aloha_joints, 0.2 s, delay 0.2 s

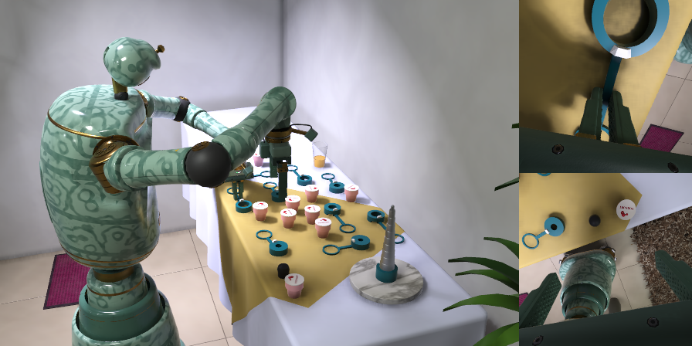R joints 123 49 -96 104 -114 120 -166, 480 -241 310, 0 -1 -100, 0 -100 1, 110. L joints 66 57 -80 112 94 -95 1, 428 273 12, 0 0 -100, -99 -13 0, 9. Torso joints 273. Base. Camera 247 -1470 928, 13 89 -43, 99 -16 -2
[1.155, 0.999, -1.402, 1.950, 1.644, -1.650, 0.024, 0.08, 2.143, 0.855, -1.678, 1.817, -1.997, 2.100, -2.893, 1.00, 0.273, 0.000, 0.000, 0.000]

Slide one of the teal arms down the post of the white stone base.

[1.284, 0.979, -1.384, 1.931, 1.808, -1.774, 0.199, 0.00, 2.142, 0.855, -1.678, 1.817, -1.997, 2.100, -2.893, 1.00, 0.273, 0.000, 0.000, 0.000]
